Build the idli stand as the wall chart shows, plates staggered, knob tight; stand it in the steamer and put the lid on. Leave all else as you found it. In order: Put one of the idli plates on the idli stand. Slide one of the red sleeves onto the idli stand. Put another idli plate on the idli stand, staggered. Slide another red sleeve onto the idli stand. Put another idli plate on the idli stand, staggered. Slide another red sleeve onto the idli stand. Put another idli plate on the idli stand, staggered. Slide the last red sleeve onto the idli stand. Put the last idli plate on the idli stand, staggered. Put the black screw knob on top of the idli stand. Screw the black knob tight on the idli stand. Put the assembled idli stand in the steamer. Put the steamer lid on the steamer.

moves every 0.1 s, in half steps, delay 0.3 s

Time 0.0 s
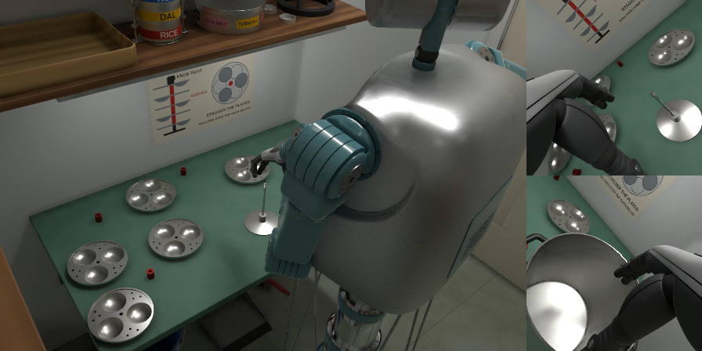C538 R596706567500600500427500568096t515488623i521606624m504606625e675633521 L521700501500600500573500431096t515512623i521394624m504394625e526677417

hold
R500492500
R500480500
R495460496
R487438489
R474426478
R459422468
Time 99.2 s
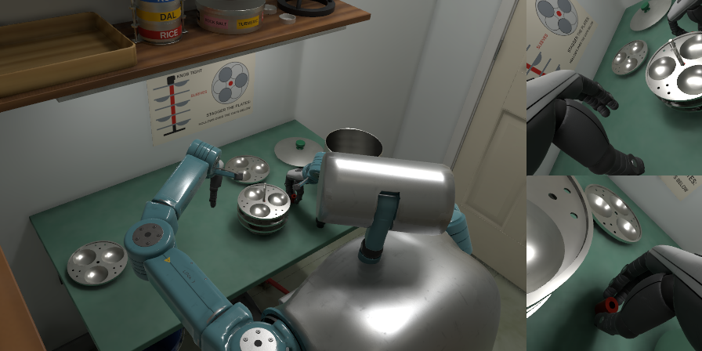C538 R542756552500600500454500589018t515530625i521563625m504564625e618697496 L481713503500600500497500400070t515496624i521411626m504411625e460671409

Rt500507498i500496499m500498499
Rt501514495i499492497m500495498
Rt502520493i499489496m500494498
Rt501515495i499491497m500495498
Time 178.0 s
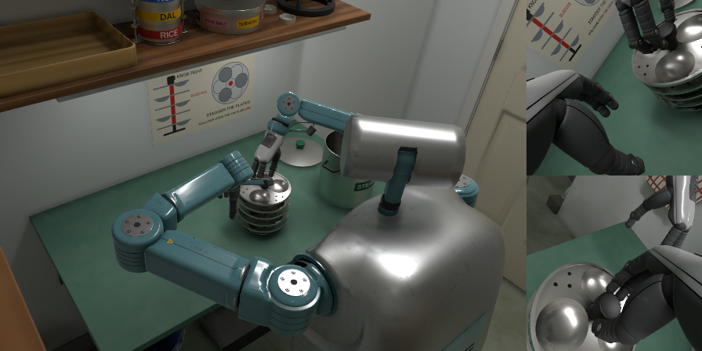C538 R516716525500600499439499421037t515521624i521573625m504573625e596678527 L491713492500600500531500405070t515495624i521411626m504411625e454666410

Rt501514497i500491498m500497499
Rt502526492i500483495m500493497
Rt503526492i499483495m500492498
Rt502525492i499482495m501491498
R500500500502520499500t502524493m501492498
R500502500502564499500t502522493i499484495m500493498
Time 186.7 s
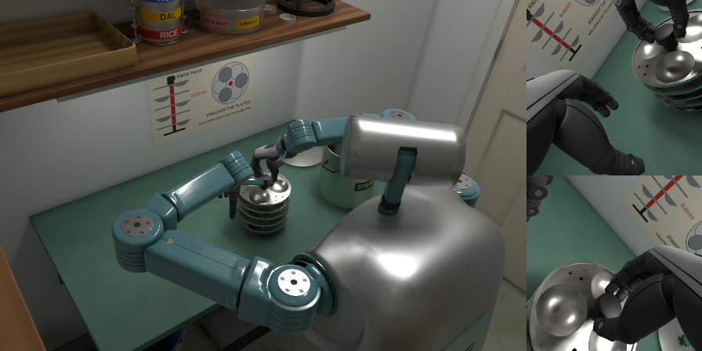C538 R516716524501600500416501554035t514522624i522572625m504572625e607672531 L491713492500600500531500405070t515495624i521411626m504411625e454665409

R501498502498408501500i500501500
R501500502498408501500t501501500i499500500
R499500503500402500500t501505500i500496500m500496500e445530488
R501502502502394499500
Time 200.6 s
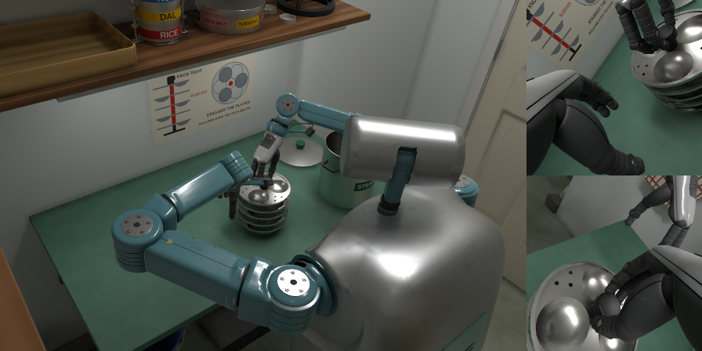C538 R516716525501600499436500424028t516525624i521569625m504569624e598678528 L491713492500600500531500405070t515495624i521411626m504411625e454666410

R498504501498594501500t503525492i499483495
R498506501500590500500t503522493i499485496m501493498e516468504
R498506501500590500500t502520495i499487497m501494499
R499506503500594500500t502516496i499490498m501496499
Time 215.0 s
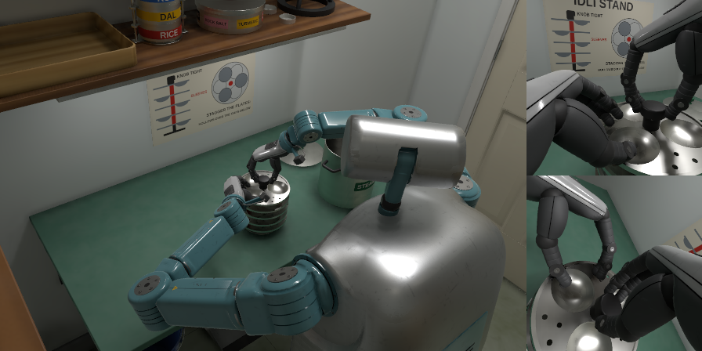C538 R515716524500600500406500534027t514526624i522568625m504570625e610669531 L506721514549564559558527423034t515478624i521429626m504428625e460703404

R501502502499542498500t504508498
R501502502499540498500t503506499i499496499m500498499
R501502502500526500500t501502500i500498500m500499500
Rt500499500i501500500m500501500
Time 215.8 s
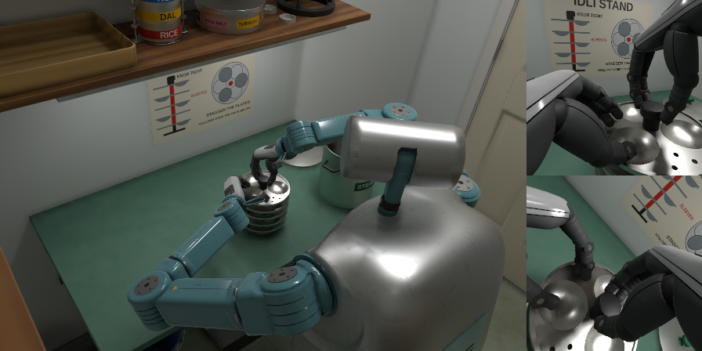C538 R515716524500600500430500572030t514525624i522570625m504571625e603667530 L506721514549564559558527423034t515478624i521429626m504429626e460703404

Rt501495500i499505500m500503500
Ri499503500 Lm499501500
Ri499500500
hold
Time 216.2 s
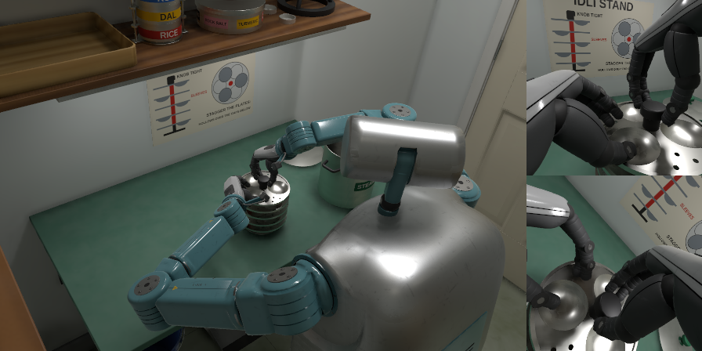C538 R515717524500600500430500572038t514521624i522574625m504574625e603667530 L506722515549564559558527423033t515478624i521429626m504429625e460703404

hold
R500500500500456500500t500502500i500499500
R500500500500412500500t500501500i500499500m500499500e552504509
R504500502500402500500t501505500i500497500e548496507
R502498503498408501500t501500500i500499500 Lm500501500
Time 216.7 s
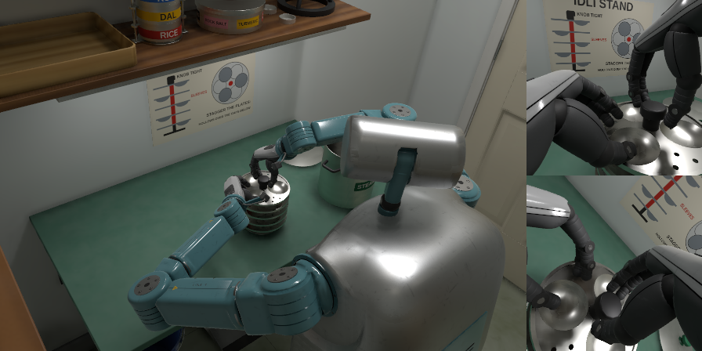C538 R515717524501600500427501569041t515519624i521575625m504575625e605668530 L506721514549564559558527423034t515478624i521429626m504429625e460703404

R499498503499420503500t500502500i500497500m500497500
R499500503499452503500t500504500i500495500m500495500
Rt500504500
Rt500501500i500499500m501500500 Lm499500501
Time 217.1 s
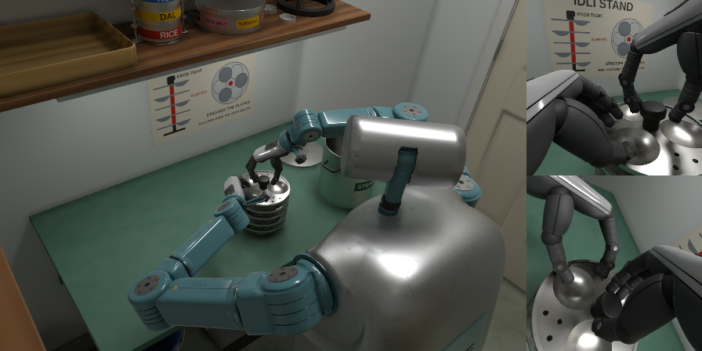C538 R516716524501600500400501506037t515522624i521573625m504574625e611669531 L506721514549564559558527423034t515478624i521429626m504429625e460703404

R500500500t501509498i500493498m500498499
Rt501519495i499487496m500495498
Rt502523493i499485496m500493498
Ri499485496
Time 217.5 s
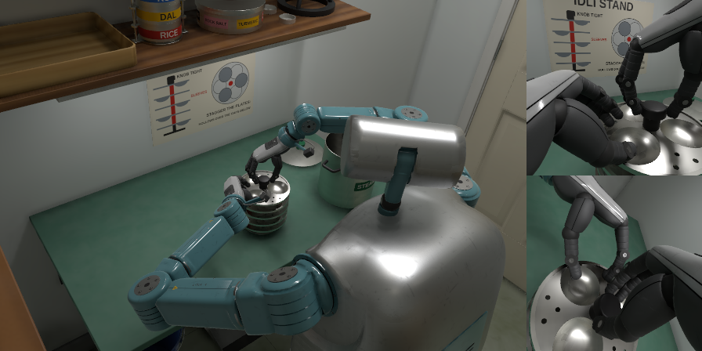C538 R516716524500600500400500493031t515524624i521570626m504571625e611670531 L506721514549564559558527423034t515478624i521429626m504429625e460703404

R498500501500504500500t502522493i500484495m500493498
R498500501500518500500
R500500500502530499500t502520494i499486496
R500500500500538500500t503518495i499488497m500494499e500484500
R499500503500540500500
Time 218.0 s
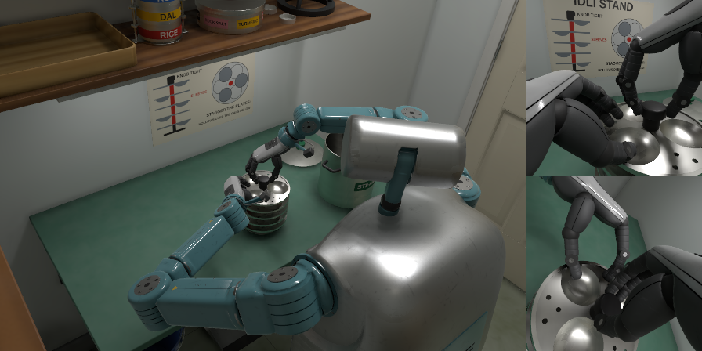C538 R516716524500600499400500495027t515527624i522568625m504569624e611669531 L506721514549564559558527423034t515478624i521429626m504429625e460703404

R499500503500540500500t506518495i499488497 Lm500501499
R499502503500540500500t506515496i498490497m501494498
R499500503500540500500t506512497i498492498m501495498
R499500503500540500500t506510498i498493499m500496499
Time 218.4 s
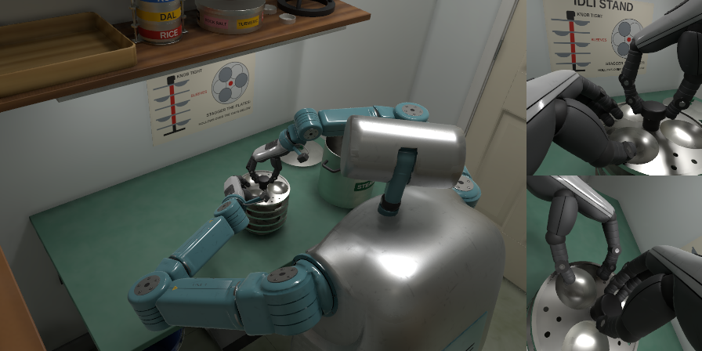C538 R515716524500600500403500522027t512527624i522568625m504569625e611667531 L506721514549564559558527423034t515478624i521429626m504428626e460703404

R500500500500540500500t507509498i499494499m500497499 Lm500503500
R501502502500540500500
R502502503499540498500e474490494 Lt499501500
R502502503499536498500t501506499i499497499m500497499
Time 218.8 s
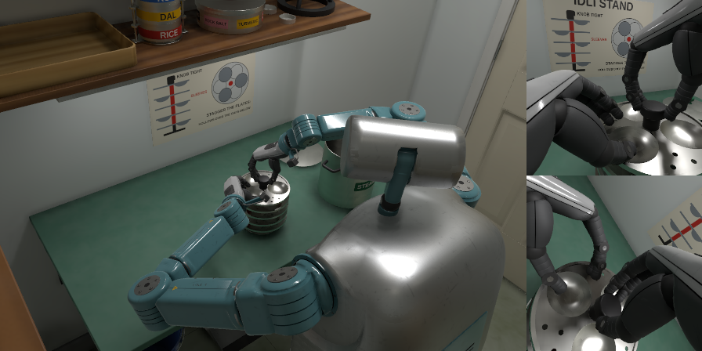C538 R515716524500600500413500549027t514526624i522567625m504570625e607666531 L506722514549564559558527423034t516477624i521429626m504427625e460703404

R502502503502522499500t499501500i499500500m500499500 Lt499502500m499503499
Rt497498500i500502500m500501500
R504502502499502498500t498498500i500503500 Lm499503499
Rt498497500i500503500m500502500 Lt498502500
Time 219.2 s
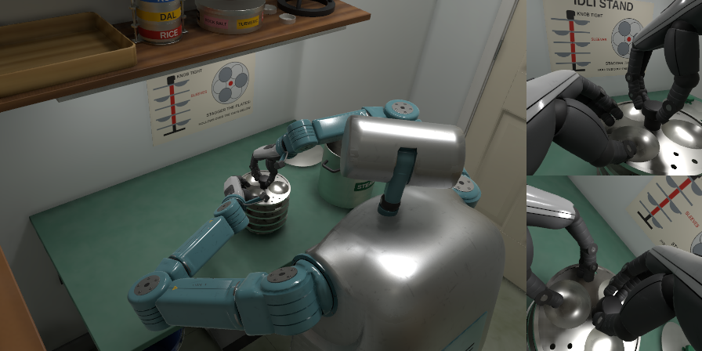C538 R515716524499600500429500570025t518527624i522566625m504570625e603665530 L506722515549564559558527423033t516476624i521429626m505428626e460703404

Rt499497500i500503500m500503500
Rt499493500i500507500m500506500
Rm500504500
hold
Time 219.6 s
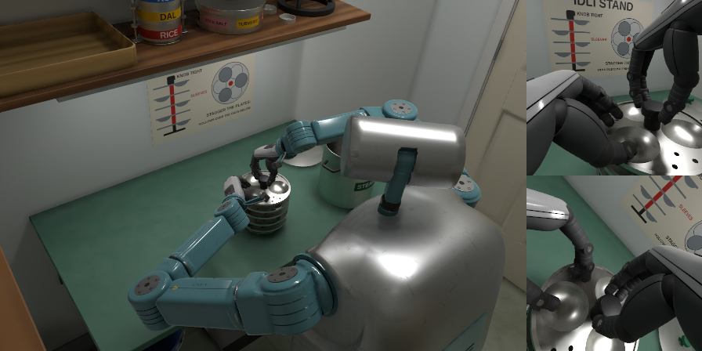C538 R515716524500600500430500572032t516524624i522570625m504572625e603665530 L506721515549564559558527423034t516478624i521429626m504429625e460703404

hold
hold
Lm500501500
Ri499500500
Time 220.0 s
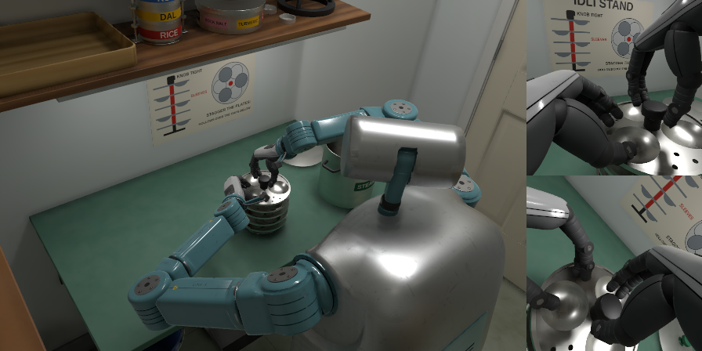C538 R515716524500600500430500572044t515518624i522576625m504577625e603665530 L506721515549564559558527423034t516478624i521429626m504429625e460703404

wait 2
R501494502500512500500t500499500i500501500m500501500 L497494495t497502501m499501501
R502486503500522500500 L491484489
R501482502500526500500 L478474478e480470477
R500484500500526500500 L468472468t501500500m500499500
R500490500502526499500 L468478465t502499499
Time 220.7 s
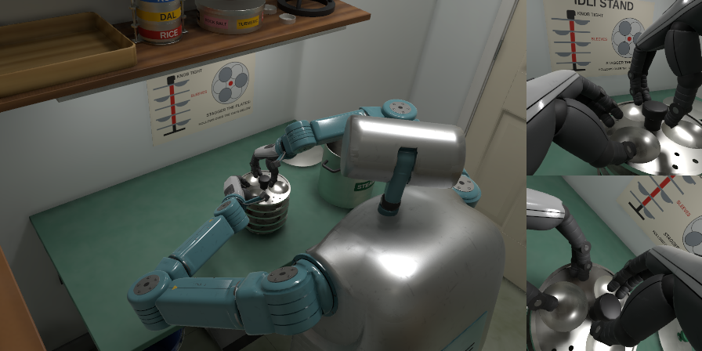C538 R516715525500600499436500577045t515517624i521577625m504577625e601664529 L505720514549564559558526423034t514479625i521429626m504430626e459702403

R500498500502526499500 L474488471m501499499
R498500501500516500500 L485494486
L495498496
hold
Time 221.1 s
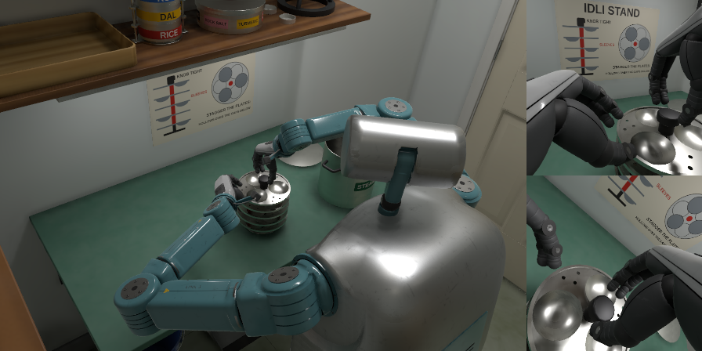C538 R516713525500600500452500588045t515517624i521577625m504577625e597663528 L499716507549564559558526423034t515478624i521429626m504429626e455697395

L500500500
hold
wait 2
L498500501
hold
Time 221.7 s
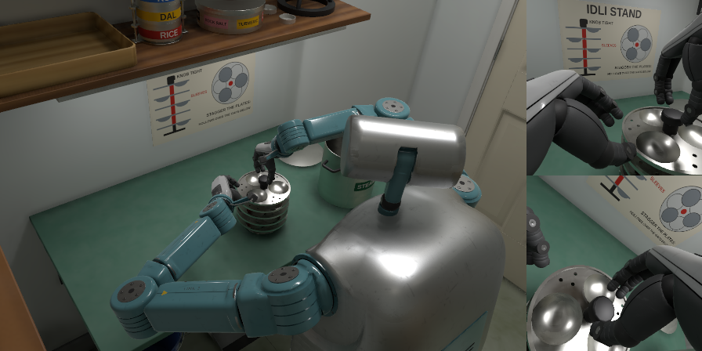C538 R515713525500600500454500589045t515517624i521577625m504577625e596663528 L498715506549564559558526423034t515478624i521429626m504429625e455696395

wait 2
R501500497506500503500 L489500493496500505500
R502502496510500506500 L477498481492502509500
R503504494519500510500 L461494469485504513500
R505504493526500513500e500498500 L448494458479504519500
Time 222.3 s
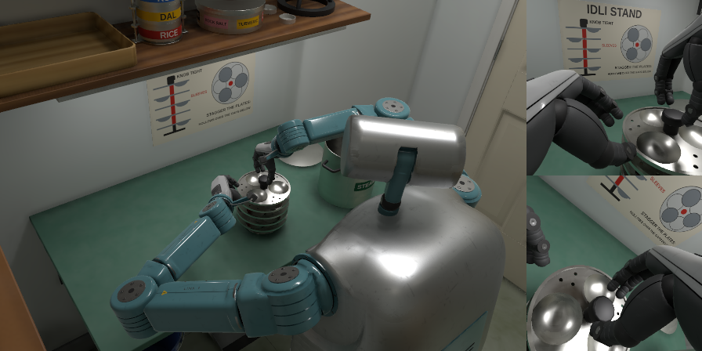C538 R516713525499600501454498589045t515517624i521577625m504577625e596663528 L497715506548566558558526423034t515478624i521429626m504429625e454695394

R507504492530500515500e497498499 L441494453476504523500
R505504493529500514500 L439494450475506524500
R503506494520500511500 L437494451473506525500e490438467
R501504495514500508500 L437494451473506525500e494446466
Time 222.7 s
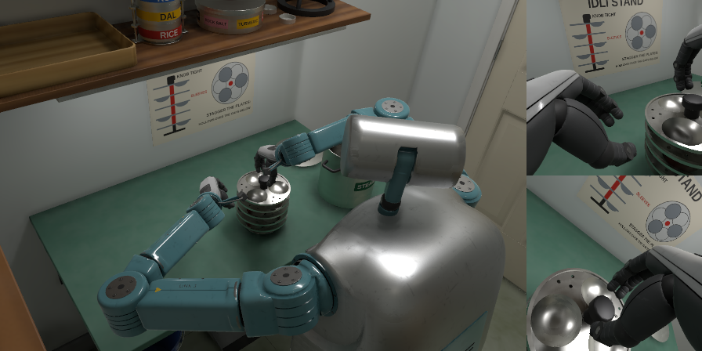C538 R516713524490598519455479587045t515517624i521577625m504577625e597663528 L486715497540579547553523418034t515478624i521429626m504429625e450683387

L437494451473504525500e498458473
L438494453474504522500
L438496453474506522500
L438496453475506524500
